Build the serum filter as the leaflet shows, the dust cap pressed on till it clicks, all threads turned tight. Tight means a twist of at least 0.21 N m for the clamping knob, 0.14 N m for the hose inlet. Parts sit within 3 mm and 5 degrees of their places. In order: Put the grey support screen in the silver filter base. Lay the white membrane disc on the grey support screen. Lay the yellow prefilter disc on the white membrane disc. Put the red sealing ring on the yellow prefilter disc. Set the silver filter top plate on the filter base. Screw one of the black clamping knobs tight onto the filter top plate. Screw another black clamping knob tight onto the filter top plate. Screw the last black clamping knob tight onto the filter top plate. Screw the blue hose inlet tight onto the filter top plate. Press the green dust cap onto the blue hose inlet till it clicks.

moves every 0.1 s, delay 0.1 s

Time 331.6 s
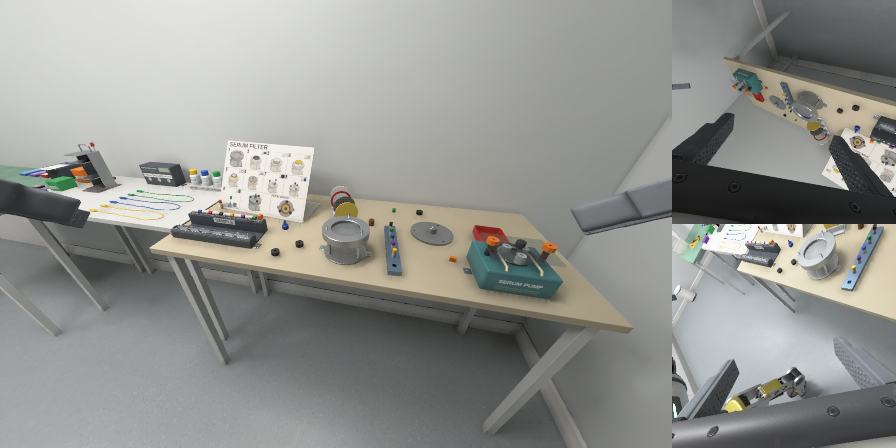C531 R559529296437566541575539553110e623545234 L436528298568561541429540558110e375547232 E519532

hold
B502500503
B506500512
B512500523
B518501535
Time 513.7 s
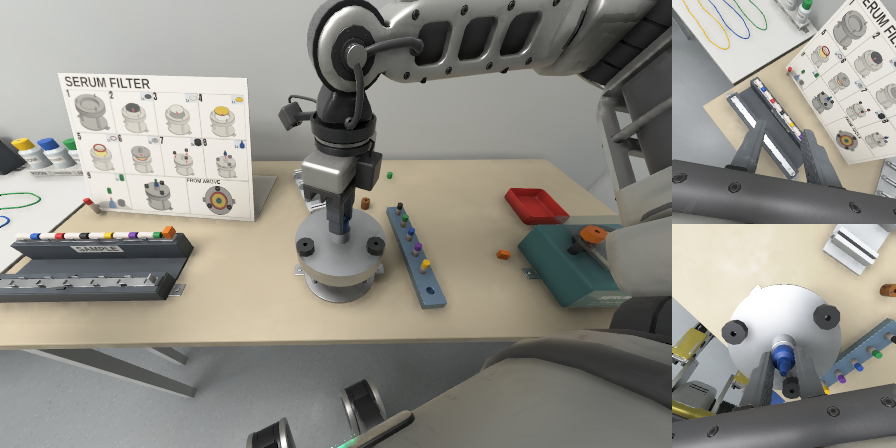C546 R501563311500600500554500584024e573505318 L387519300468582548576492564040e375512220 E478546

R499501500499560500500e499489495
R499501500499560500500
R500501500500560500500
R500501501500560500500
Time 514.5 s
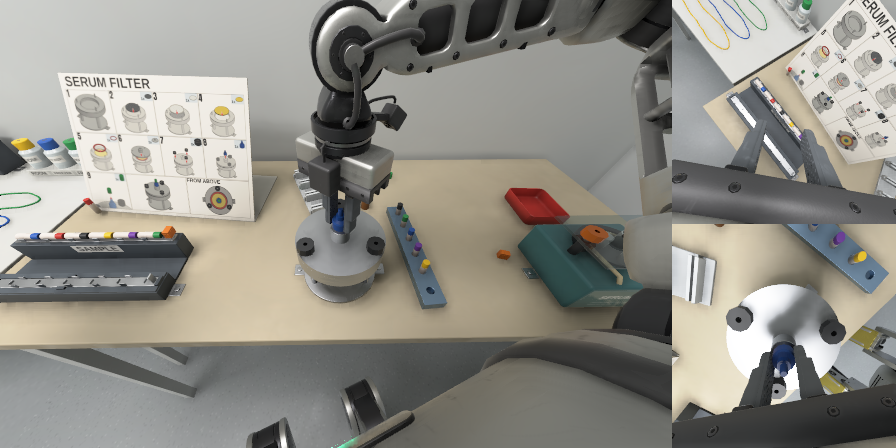C546 R501563311500600500572500430024e572496315 L387519300468582548576492564040e375512220 E478546

R500501501500513500500
hold
hold
R500500500500500500500
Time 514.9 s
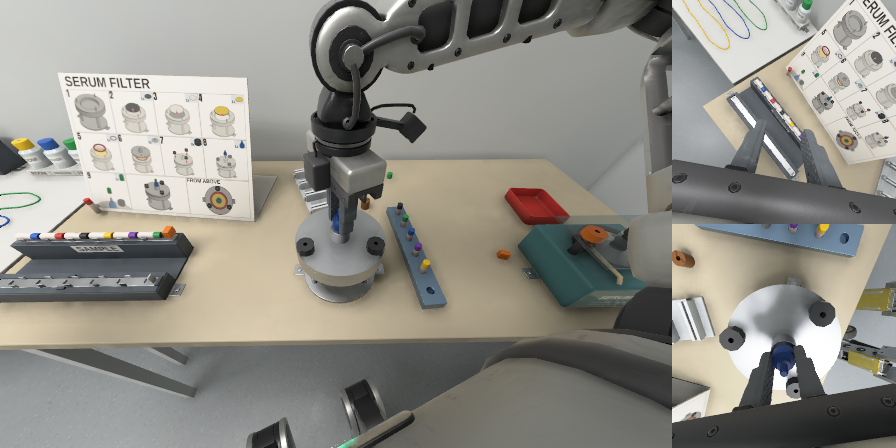C546 R501563311499600500546500411024e572495314 L387519300468582548576492564040e375512220 E478546

hold
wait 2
R500500500500500500510
hold
hold
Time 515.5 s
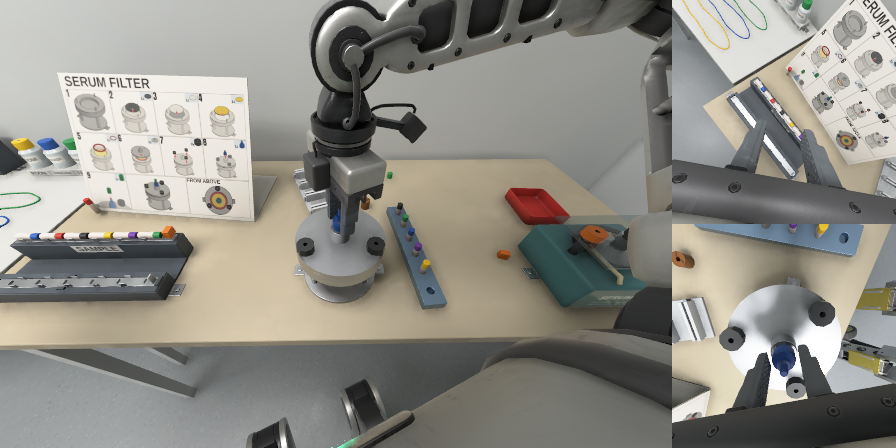C546 R501563310499600500546500411034e572494314 L387519300468582548576492564040e375512220 E478546

hold
R500500500500498500500
R500500500500479500500
R500501501500456500500
R500501501500443500500
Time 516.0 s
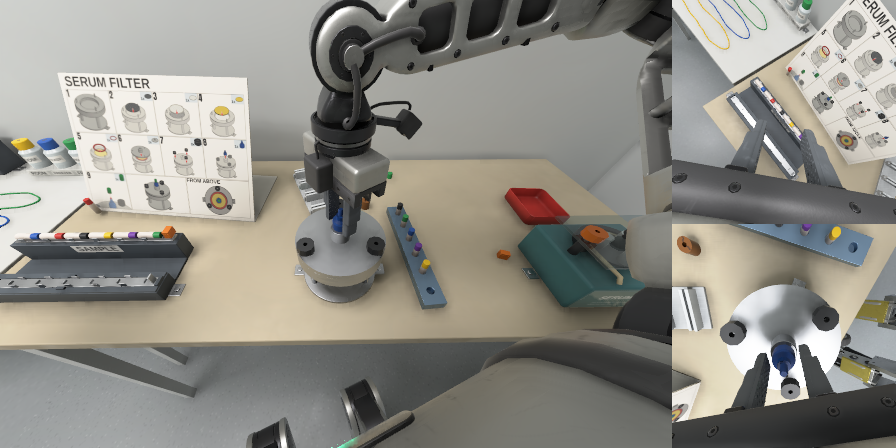C546 R501563311500600500564500423034e572495314 L387519300468582548576492564040e375512220 E478546

R500500500500440500500e500510505
R500500500500440500500
R500500500500440500500
R500500500500440500500
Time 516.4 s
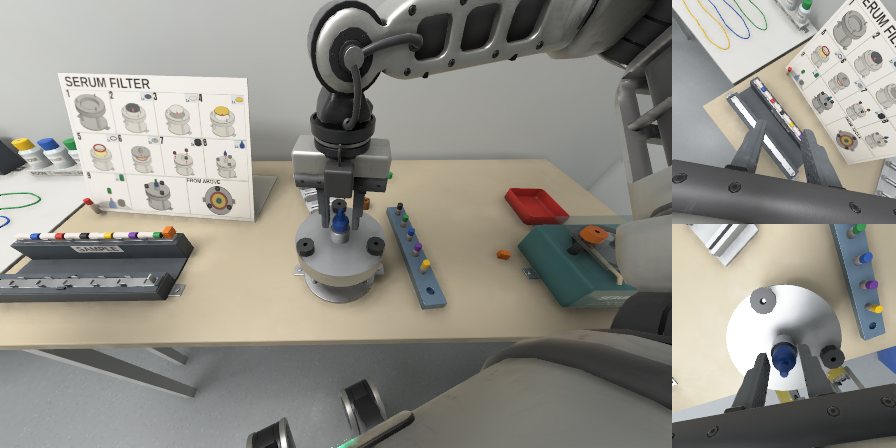C546 R501563311500600499600500500034e573500316 L387520300468582548576492564040e375512220 E478546

R500500500500441501500e501508503
R500500500500441501500
R500500500500440501500
R500501500500440500500
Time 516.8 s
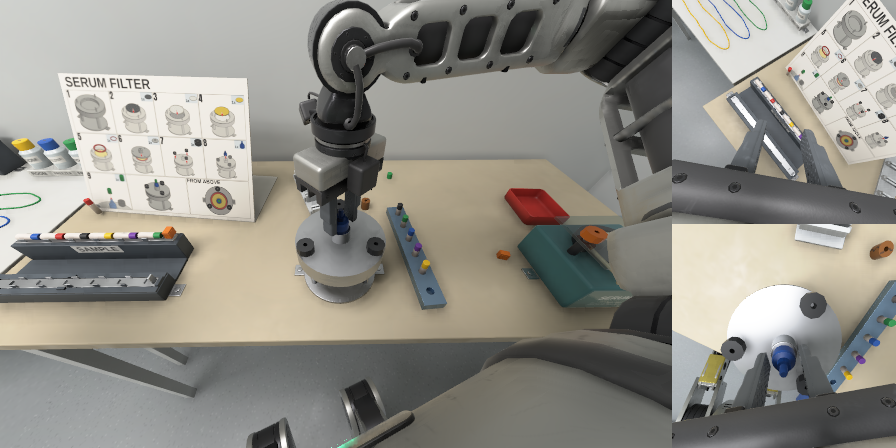C546 R501563311500600499564501577034e573505318 L387520300468582548576492564040e375512220 E478546

R500500500500440500500e499506502
R500500500500440500500
R500500500500440501500
R500500500500440501500
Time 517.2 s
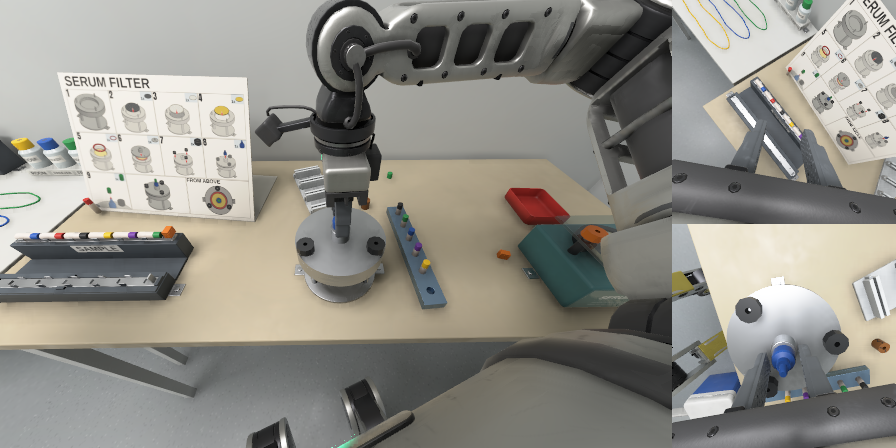C546 R501563311500600499480501598034e573508320 L387519300468582548576492564040e375512220 E478546

R500500500501440500500e499508503
R500500500500440500500
R500500500500440500500e499506502
R500500500500440501500
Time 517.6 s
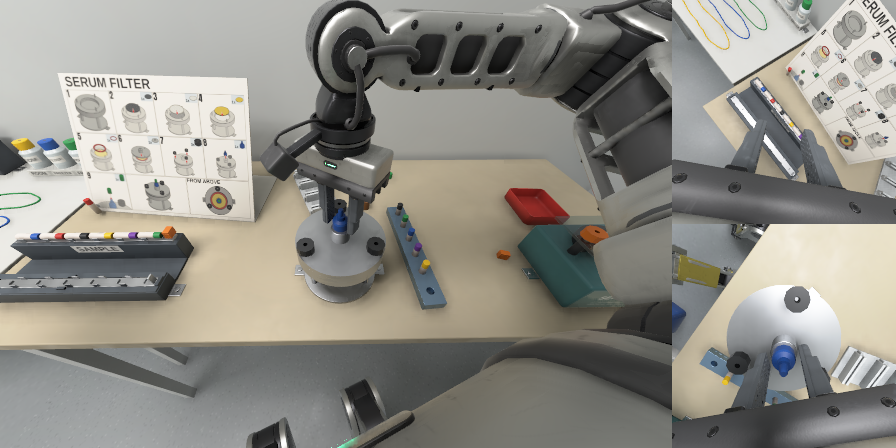C546 R501563311500600499412500547034e572513321 L387520300468582548576492564040e375512220 E478546

R500500500500440501500
R500501500500440500500e499508502
R500500500500440500500
R500500500500440500500
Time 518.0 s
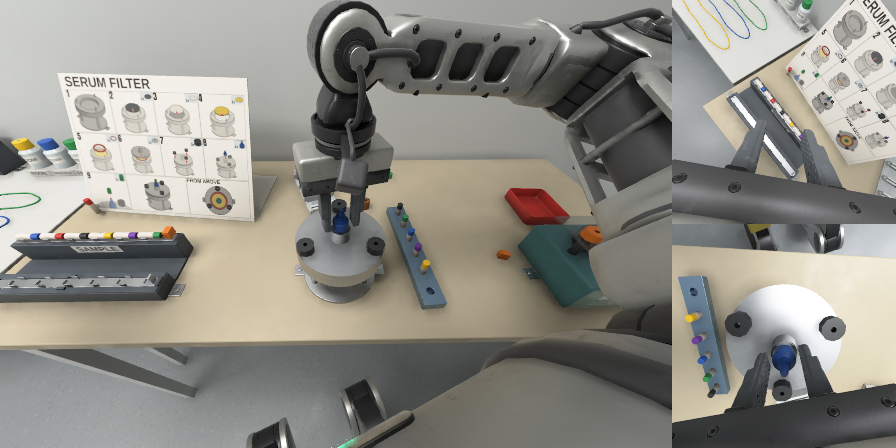C546 R501563311500600499408499461034e572516322 L387520300468582548576492564040e375512220 E478546

R500500500500440500500e499504501
R500500500500440500500
R500500500500442501500
R500500500500460501500
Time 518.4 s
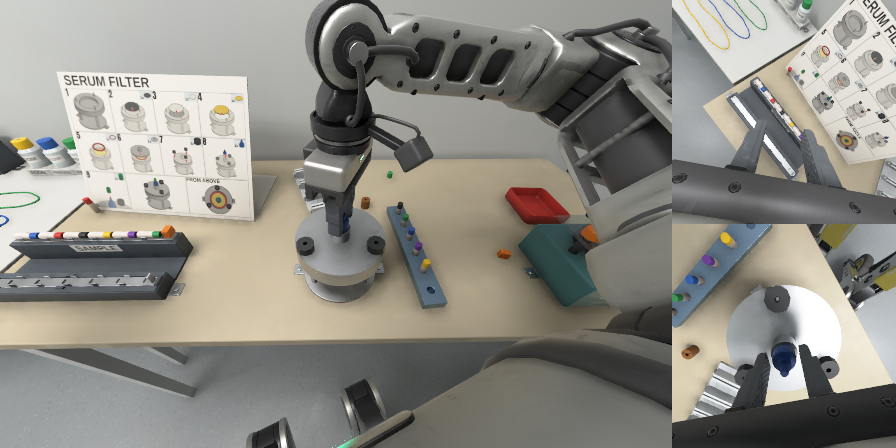C546 R501563311500600499472499404034e572518322 L387519300468582548576492564040e375512220 E478546

R500500500501484500466
hold
R500500501500500500500
hold
R500500500500502500500
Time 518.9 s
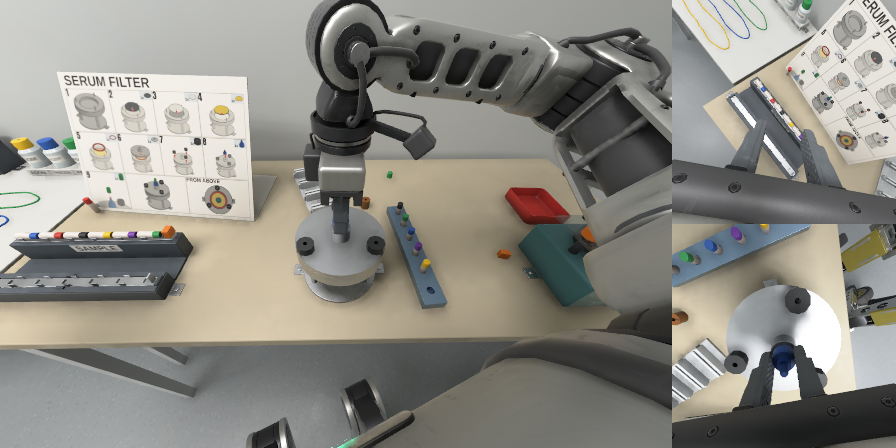C546 R501563311500600499497499400024e572520323 L387519300468582548576492564040e375512220 E478546

R500500500500520500500
R500500500500543500500e501494499
R500500500500557499500
R500500500500560499500e501490498
